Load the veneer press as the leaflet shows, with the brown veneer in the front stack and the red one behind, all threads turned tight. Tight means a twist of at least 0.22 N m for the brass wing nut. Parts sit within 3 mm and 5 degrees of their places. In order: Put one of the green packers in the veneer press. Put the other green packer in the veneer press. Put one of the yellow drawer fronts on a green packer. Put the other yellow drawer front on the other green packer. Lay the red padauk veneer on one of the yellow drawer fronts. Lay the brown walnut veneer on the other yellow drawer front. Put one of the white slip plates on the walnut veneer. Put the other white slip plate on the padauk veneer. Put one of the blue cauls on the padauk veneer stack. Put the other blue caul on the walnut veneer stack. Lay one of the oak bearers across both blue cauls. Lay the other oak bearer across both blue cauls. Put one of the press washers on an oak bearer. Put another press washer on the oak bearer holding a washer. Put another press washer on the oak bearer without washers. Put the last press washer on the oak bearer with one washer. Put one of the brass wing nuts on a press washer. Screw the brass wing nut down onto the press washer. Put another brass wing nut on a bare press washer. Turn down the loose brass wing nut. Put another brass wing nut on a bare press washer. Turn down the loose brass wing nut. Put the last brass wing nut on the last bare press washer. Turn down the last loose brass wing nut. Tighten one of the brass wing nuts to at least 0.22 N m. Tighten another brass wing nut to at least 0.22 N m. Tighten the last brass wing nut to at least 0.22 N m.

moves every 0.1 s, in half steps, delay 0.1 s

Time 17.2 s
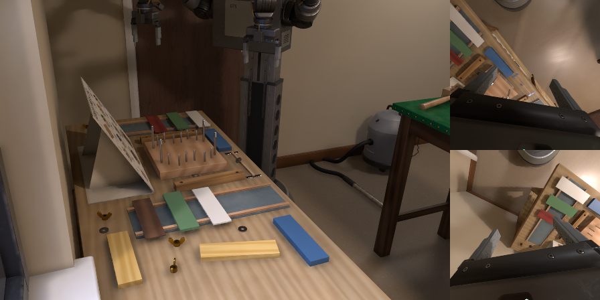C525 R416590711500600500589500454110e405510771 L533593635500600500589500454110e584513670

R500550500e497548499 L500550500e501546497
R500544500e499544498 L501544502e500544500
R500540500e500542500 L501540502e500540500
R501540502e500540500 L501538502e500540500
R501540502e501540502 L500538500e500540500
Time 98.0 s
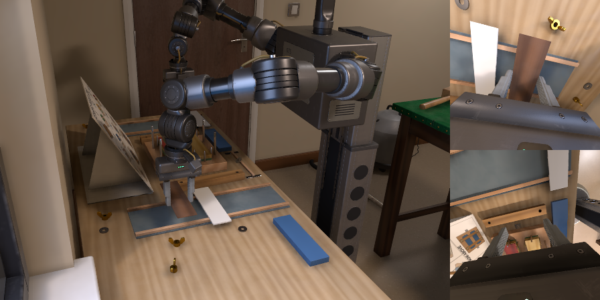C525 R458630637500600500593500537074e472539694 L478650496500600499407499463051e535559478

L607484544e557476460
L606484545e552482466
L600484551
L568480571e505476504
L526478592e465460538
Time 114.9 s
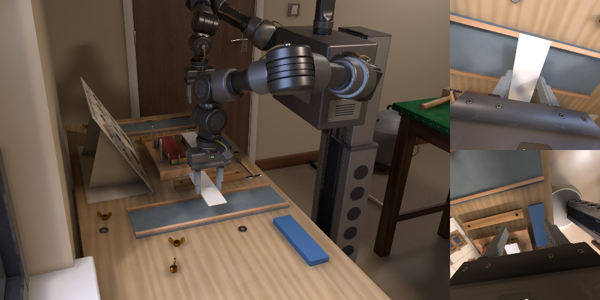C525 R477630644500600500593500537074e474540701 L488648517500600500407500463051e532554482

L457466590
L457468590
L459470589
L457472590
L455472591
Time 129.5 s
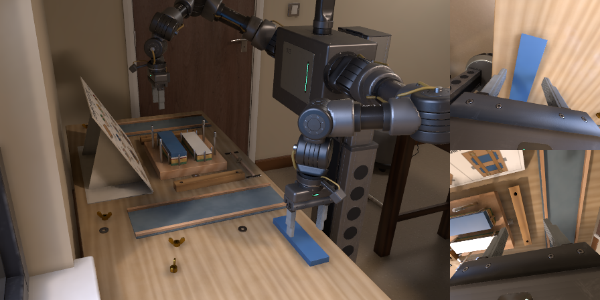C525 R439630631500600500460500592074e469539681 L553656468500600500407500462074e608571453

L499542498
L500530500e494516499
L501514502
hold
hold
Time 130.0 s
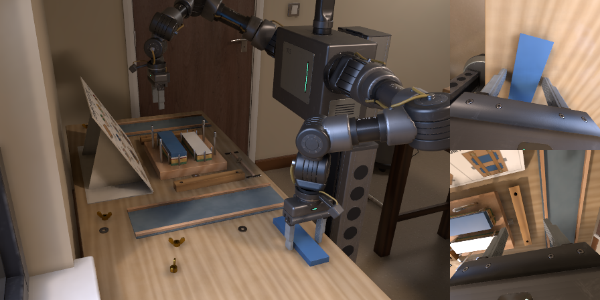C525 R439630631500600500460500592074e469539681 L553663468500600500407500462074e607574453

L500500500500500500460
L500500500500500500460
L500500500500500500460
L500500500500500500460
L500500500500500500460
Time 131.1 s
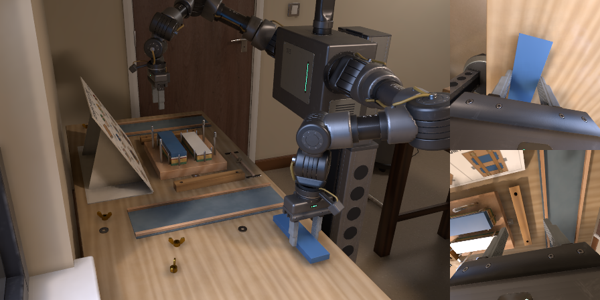C525 R439630631500600500460500592074e469539681 L552659468500600500407500462051e606572453

L455446572
L446462588e405446507
L442472592e394442514
L442474592
L443474594
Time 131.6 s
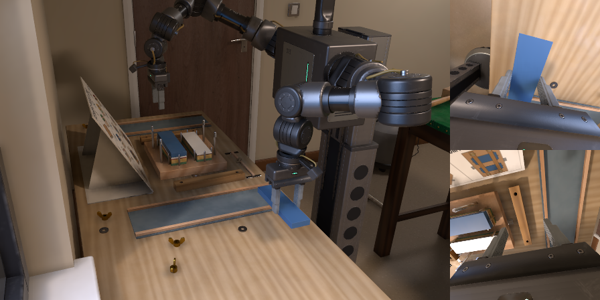C525 R439630631500600500460500592074e470539681 L539647488500600499407500462051e582559456

L444474596
L441474595
L441474595e393458555
L441474595e400458562
L443474594e406462568
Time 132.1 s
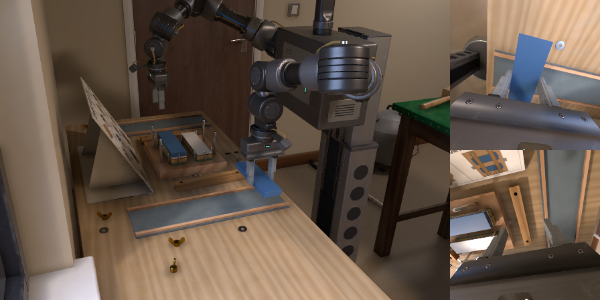C525 R439630631500600500460500592074e469539681 L524641513500600499407500462051e553548469

L442476592e414470570
L444474591e421472575
L444474591e429472579
L442474592
L441478595
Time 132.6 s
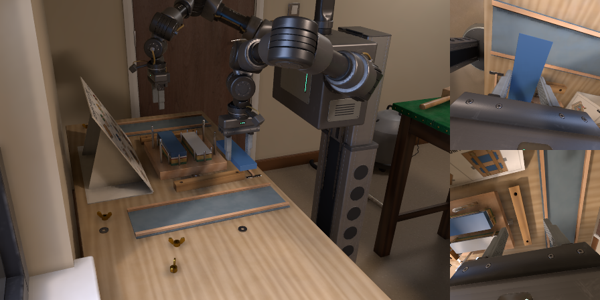C525 R439630631500600500460500592074e469539681 L509634537500600499407500462051e532540490

L443480594
L442486592
L441492595e449496593
L442498592e455498594
L442500592e460504595
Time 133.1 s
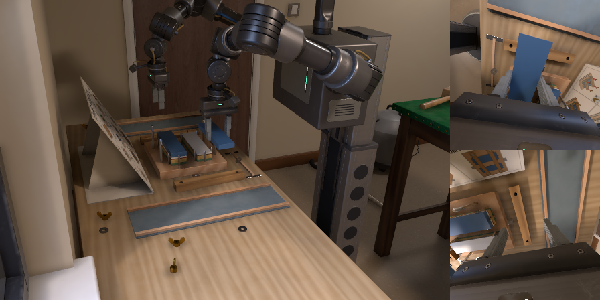C525 R439630631500600500460500592074e469539681 L493631562501600499407500462051e518539514

L444506591e464512593
L446514588e467520591
L454532571e470530577
L467550553e475540558
L482548528e481538530
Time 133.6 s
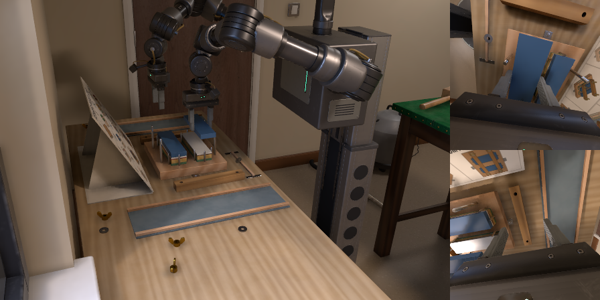C525 R439630631500600500460500592074e469539681 L480635584501600499407500462051e509545536

L494536509e490524511
L499518498
hold
hold
L500500500
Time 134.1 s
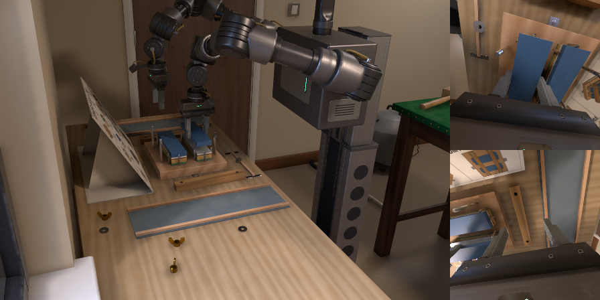C525 R439630631500600500460500592074e469539681 L478642587500600500407500462051e508548538

hold
L502508499
L502516499
L502522499
L500522500
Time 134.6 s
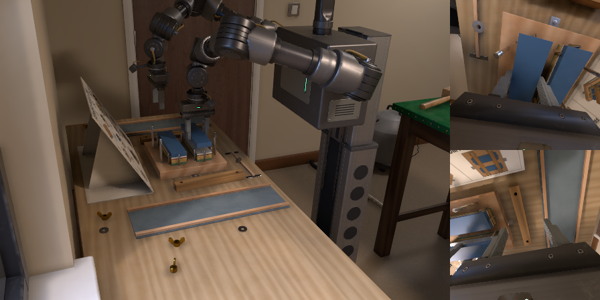C525 R439630631500600500460500592074e469539681 L478644587500600500407500462051e507551538

L500520500
L500514500
L500508500
hold
hold
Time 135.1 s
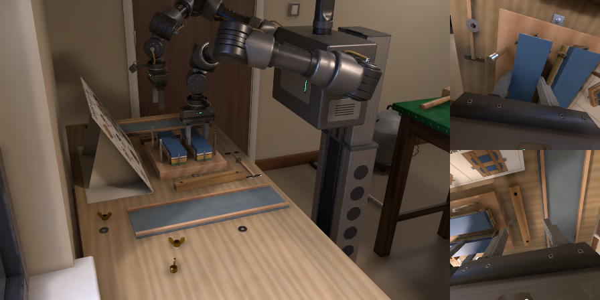C525 R439630631500600500460500592074e469539681 L478648587500600500407500462051e506553538

L500500500500500500523
hold
hold
hold
hold
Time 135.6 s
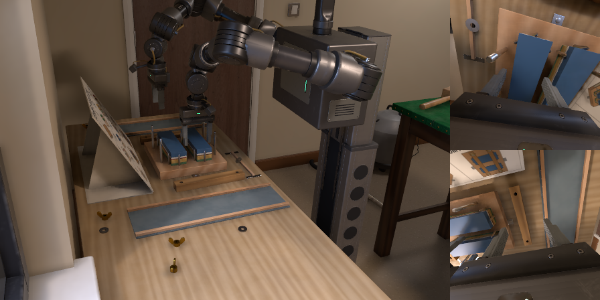C525 R439630631500600500460500592074e469539681 L478648587500600500407500462074e506553538

hold
R502500499500500500488 L502484499500502500500
L501466497500504500500
L502438492500510500500
L506424482500522500500
R502506499 L509434466500544500500
R502514496 L514458451500562500500e527450460
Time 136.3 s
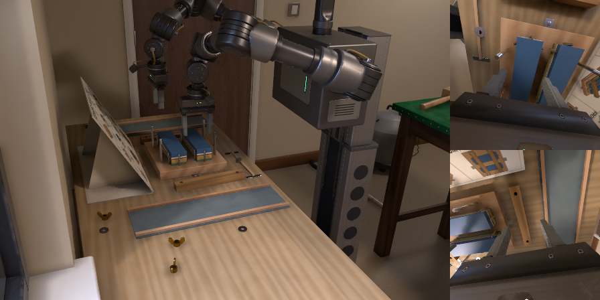C525 R439630631500600500460500592062e469539681 L479635584500600500403500474074e510542534

R501524494 L515478441500574500500e527460453
R502530492 L515490437500580500500e526470451
R504538491 L515496437499582498500e524478452
R503542489 L513496438499580498500e525478454
R504542491 L516496438500580500500e526478455
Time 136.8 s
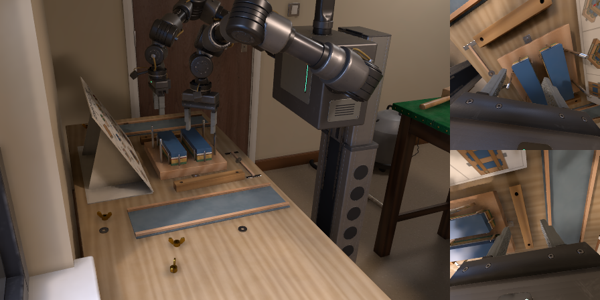C525 R440638629500600500460500592062e467544679 L483631568500600500409500542074e517534521

R504538491 L516496438500580500500e528478457
R505532492 L515496444500574500500e526482463
R503528493 L513498452500564500500e523486469
R502522496 L509498466500544500500
R502514496 L505498478500528500500
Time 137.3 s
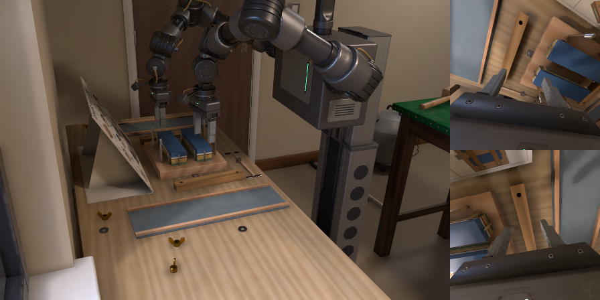C525 R440647627500600500460500592062e465549677 L486630554500600500453500588074e524530512

R502508499 L501498490500514500500
hold
R500500500
hold
R500500500
R503510501
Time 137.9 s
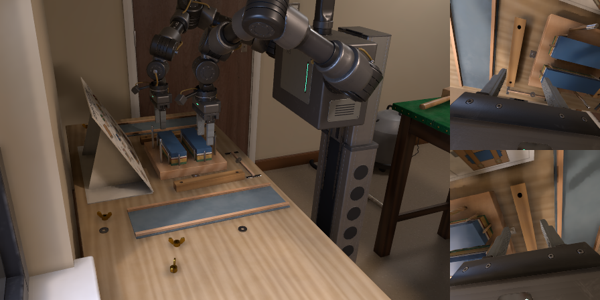C525 R441648627500600500460500592062e465550676 L487630552500600500462499592074e524530511

R504522502500502500500e493524504
R507536503e490538506
R505546504500502500500e489544505
R504546502500502500500
R501538502
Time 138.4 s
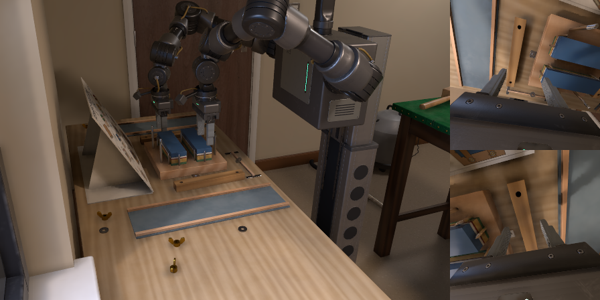C525 R442658627500600500461500592062e462559677 L487630552500600500461499592074e524529511

R502526499
R500518500500500500500
R500510500
hold
hold
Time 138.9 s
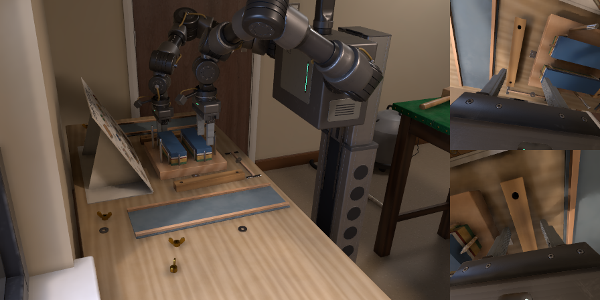C525 R442662627500600500462500592062e462562677 L487630552500600500461499592074e524529511

hold
R503500501500500500460
R501500502500500500460
R500500500500500500460
R500500500500500500460
R500500500500500500464
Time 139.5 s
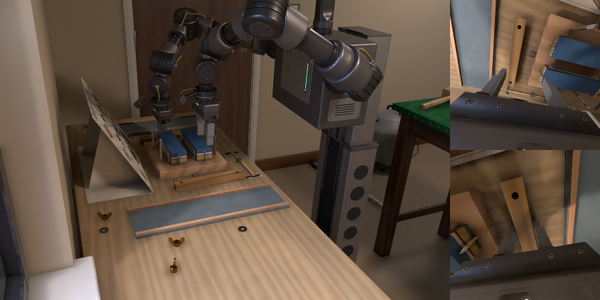C525 R442662627500600500462500592032e462562677 L487630552500600500461499592074e524529511

hold
R500490500
R500474500
R503448493
R508420483
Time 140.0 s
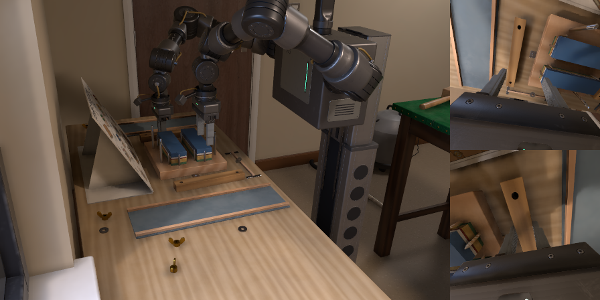C525 R442657627500600500462500592031e462559678 L487630552500600500461500592074e524530511

R514406466
R523408446e516438462
R528420428 L502500499
R532426419
R532442419502502499500
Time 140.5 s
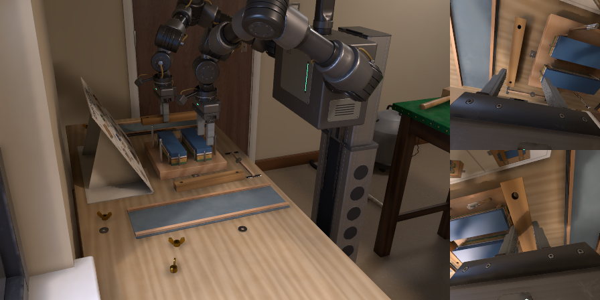C525 R448635612500600500462500592031e466544667 L487630552500600500461500592074e524530511

R530462423
R527484437
R517504459
R507512481
R501508494
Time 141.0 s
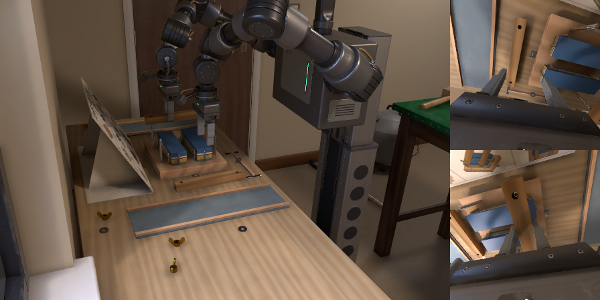C525 R453631598500600501463499593031e468543655 L487630552500600500461499592074e524529511

hold
hold
hold
hold
hold
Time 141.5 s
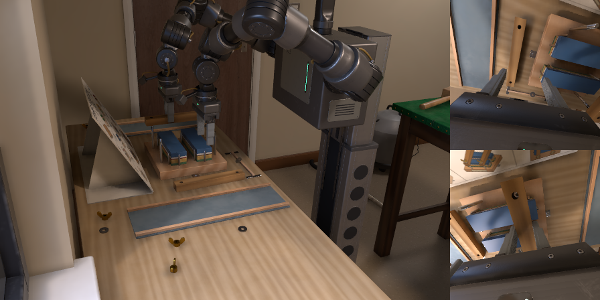C525 R453632598500600500463500593031e468543655 L487630552500600500461499592074e524529511

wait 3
R503502501
R503506501498500501500
R503508501
R501510502
R501510502
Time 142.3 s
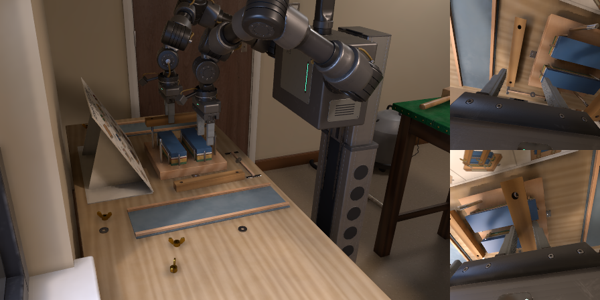C525 R454633598500600500462500593031e468544656 L487630552500600500461499592074e524530511

R500512500
R500510500
R500510500
R500510500
R502512499
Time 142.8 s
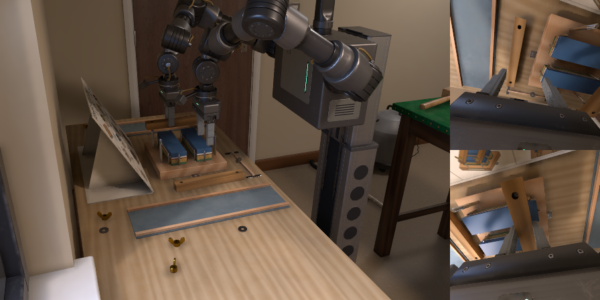C525 R453636598500600500463500593031e467546655 L487630552500600500461499592074e524530511

R502512499
R500510500
R500510500
R501510502
R501510502
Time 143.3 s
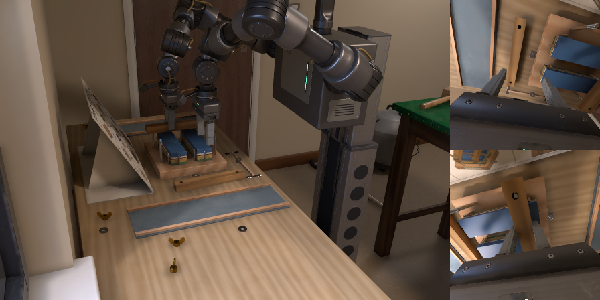C525 R454639598500600500463500593031e466548655 L487630552500600500461499592074e524530511

R500510500
R500512500
R500512500e500502496
R500510500
R502508499
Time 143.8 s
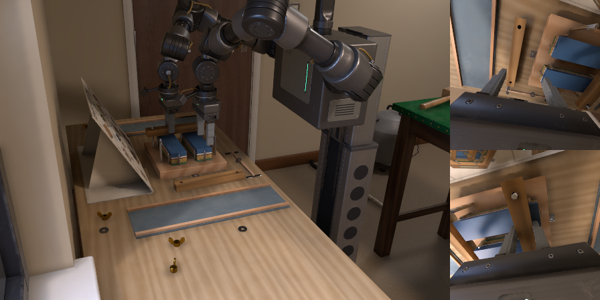C525 R453643598500600500463500593031e466550654 L487630552500600500461499592074e524529511

hold
hold
hold
R500500500500500500525
hold
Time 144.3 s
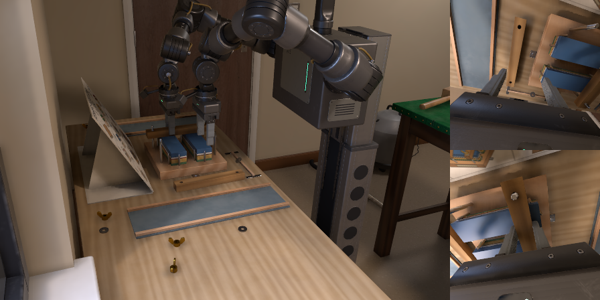C525 R454643598500600500462500593032e466550654 L487630552500600500461499592074e524529511

hold
hold
hold
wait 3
R501486502 L500506493500500500488
R500472507 L500516486
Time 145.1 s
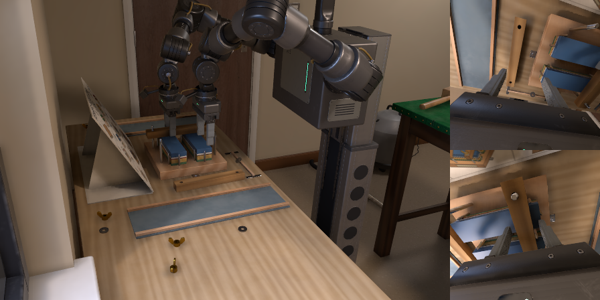C525 R454643598500600500462500593056e466550654 L487630552500600500461500592073e524530511

R500458526 L501530478
R497452549 L502540473
R494456574 L501548471
R494472586 L500548474
R494482586 L499546479
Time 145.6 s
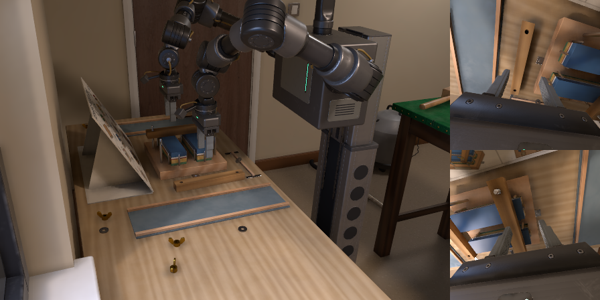C525 R453632612500600499462500593056e467543669 L487641545500600500461500592062e522537506

R495484571e509484565 L499540484
R498488550 L500532488
R500492531 L501522490
R500496514 L501510494
hold
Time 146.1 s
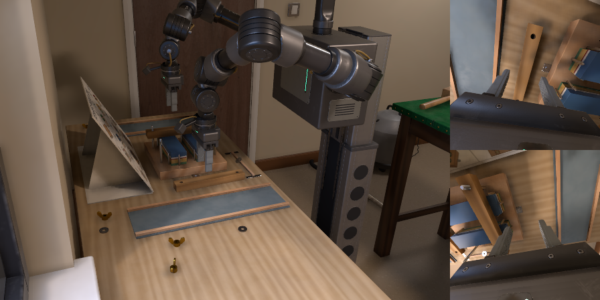C525 R452630625500600500462500593056e469540681 L487648542500600500461499592062e521542504

L500500500
R500500500 L500500500
L500502500
L500510500
L498522501
R500500500 L498538501
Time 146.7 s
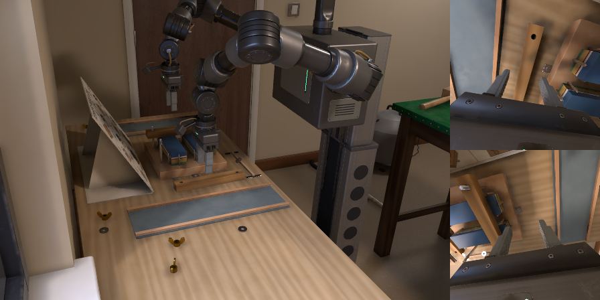C525 R452630625500600500462500593056e469540681 L487650542500600500461499592062e520544504

L498550501499498498500
L498548501
L498536501e490540495
L500526500e496536486
L500518500499500503500e497530488
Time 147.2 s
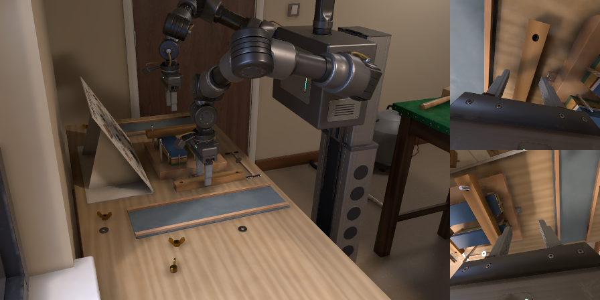C525 R452630625500600500462500593056e469541681 L486661542501600500461500592062e516554503

L500510500
hold
hold
hold
L500500500500500500460
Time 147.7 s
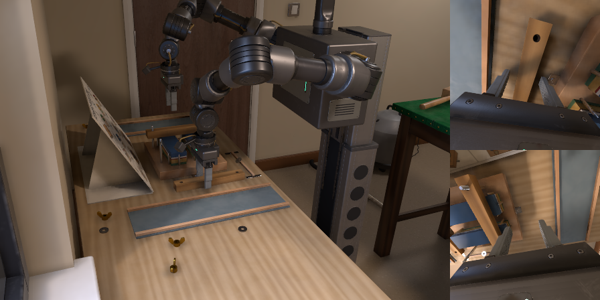C525 R452630625500600500462500593056e468540681 L486662542500600500461500592062e516556502

L502500499500500500460
L502500499500500500460
L500500500500500500460
L500500500500500500468
hold
